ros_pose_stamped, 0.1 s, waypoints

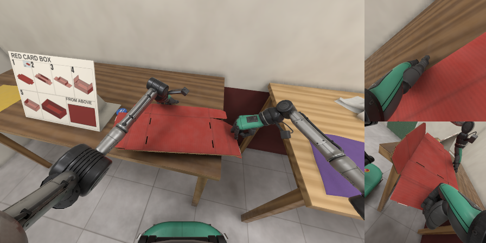R 500 -257 778, 1 10 -99, 18 98 10, 0, tips 21 44 80, 17 49 125, 6 43 75, -10 40 66, -23 39 60. L 632 74 806, -15 0 -99, -99 1 15, 0, tips 64 -96 80, 23 -80 105, 5 -84 111, -13 -79 106, -32 -69 91. Base. Head 0 42. Camera 131 0 1306, 66 0 -75, 0 -100 0
right_pose: {position: {x: 0.4997, y: -0.2573, z: 0.7781}, orientation: {x: -0.091, y: -0.995, z: -0.051, w: 0.000}}
right_gripper: {position: 0.0000}
right_thumb: {thumb_x: 0.0206, thumb_y: 0.0438, thumb_z: 0.0803}
right_index: {index_x: 0.0170, index_y: 0.0492, index_z: 0.1247}
right_middle: {middle_x: 0.0058, middle_y: 0.0432, middle_z: 0.0746}
right_ring: {ring_x: -0.0104, ring_y: 0.0399, ring_z: 0.0662}
right_little: {little_x: -0.0226, little_y: 0.0390, little_z: 0.0595}
left_pose: {position: {x: 0.6323, y: 0.0739, z: 0.8062}, orientation: {x: 0.702, y: -0.709, z: -0.053, w: 0.051}}
left_gripper: {position: 0.0000}
left_thumb: {thumb_x: 0.0642, thumb_y: -0.0956, thumb_z: 0.0796}
left_index: {index_x: 0.0232, index_y: -0.0803, index_z: 0.1048}
left_middle: {middle_x: 0.0048, middle_y: -0.0844, middle_z: 0.1108}
left_ring: {ring_x: -0.0134, ring_y: -0.0785, ring_z: 0.1058}
left_little: {little_x: -0.0318, little_y: -0.0688, little_z: 0.0912}
base: {forward: 0.0000, left: 0.0000, turn_left: 0.000}
head: {pan: -0.001, tilt: 0.734}

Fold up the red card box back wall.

right_pose: {position: {x: 0.4997, y: -0.2567, z: 0.7778}, orientation: {x: -0.091, y: -0.995, z: -0.051, w: 0.000}}
right_thumb: {thumb_x: 0.0206, thumb_y: 0.0439, thumb_z: 0.0802}
right_index: {index_x: 0.0160, index_y: 0.0492, index_z: 0.1247}
right_middle: {middle_x: 0.0058, middle_y: 0.0432, middle_z: 0.0756}
right_ring: {ring_x: -0.0104, ring_y: 0.0397, ring_z: 0.0667}
right_little: {little_x: -0.0224, little_y: 0.0389, little_z: 0.0602}
left_pose: {position: {x: 0.6275, y: 0.0738, z: 0.8057}, orientation: {x: 0.702, y: -0.709, z: -0.048, w: 0.046}}
left_thumb: {thumb_x: 0.0649, thumb_y: -0.0957, thumb_z: 0.0793}
left_index: {index_x: 0.0232, index_y: -0.0808, index_z: 0.1051}
left_middle: {middle_x: 0.0047, middle_y: -0.0847, middle_z: 0.1111}
left_ring: {ring_x: -0.0136, ring_y: -0.0780, ring_z: 0.1055}
left_little: {little_x: -0.0319, little_y: -0.0687, little_z: 0.0911}
base: {forward: 0.0001, left: 0.0000, turn_left: 0.000}
head: {pan: -0.003, tilt: 0.734}
